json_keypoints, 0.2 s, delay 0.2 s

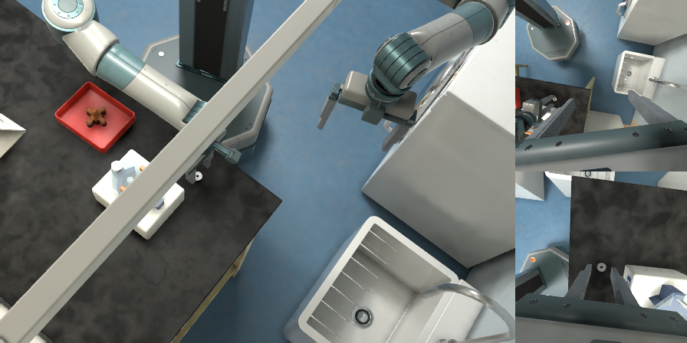R 583 186 52, 0 0 -100, 93 -36 0, 46. L 503 489 335, 1 0 -100, 0 100 0, 128. Camera 1070 331 1282, -40 0 -92, -30 94 13
{"right": {"points": [583.6, 186.6, 172.0, 552.4, 198.3, 52.1, 613.8, 174.7, 51.9]}, "left": {"points": [502.5, 488.9, 455.3, 503.2, 562.7, 335.2, 503.2, 414.7, 335.4]}}

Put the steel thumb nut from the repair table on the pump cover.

{"right": {"points": [583.4, 186.0, 167.7, 552.4, 197.9, 47.8, 613.8, 174.3, 47.6]}, "left": {"points": [502.6, 488.8, 455.2, 503.3, 562.6, 335.2, 503.3, 414.6, 335.3]}}
